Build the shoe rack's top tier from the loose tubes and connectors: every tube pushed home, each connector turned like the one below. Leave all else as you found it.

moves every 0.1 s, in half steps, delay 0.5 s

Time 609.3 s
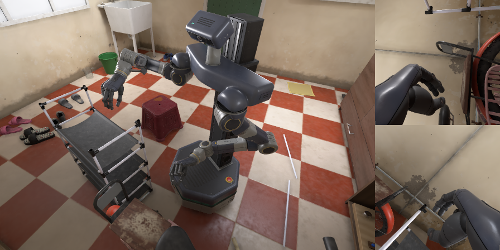C542 R420628421483594470469466411034t515523624i524572625m506572625r490540566l478539560e430622532 L494698367478543412586551504007t515464625i523442626m506442625r490460566l478461559e603672410

B468519572
B467520576
B465521578
B464521580
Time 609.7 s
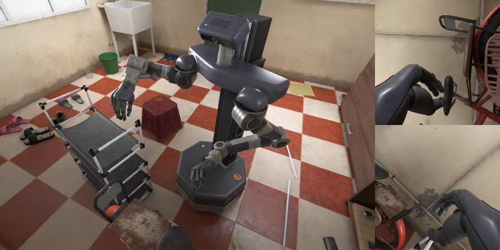C542 R440628402488594468484466407034t515523624i524572625m506572625r490540566l478539560e431622514 L521698360493543410584551518007t515464625i523442626m506442625r490460566l478461559e621672420

B464521582
B464521583
B464521582
B464521581
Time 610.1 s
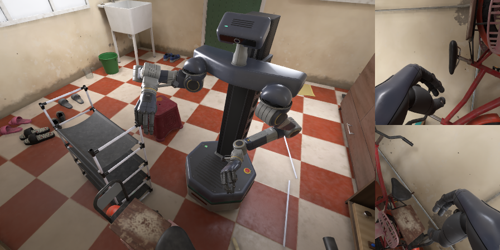C542 R471628382495594466505466406034t515523624i524572625m506572625r490540566l478539560e437622490 L559698359513543411578552536007t515464625i523442626m506442625r490460566l478461559e643672439

B465521580
B466520577
B467519573
B469518569
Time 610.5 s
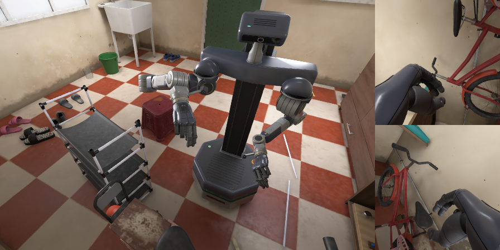C542 R510628369504594466528466410034t515523624i524572625m506572625r490540566l478539560e451622465 L601698369535543417566552555007t515464625i523442626m506442625r490460566l478461559e662672467

B472517565
B474516560
B477515554
B480513548
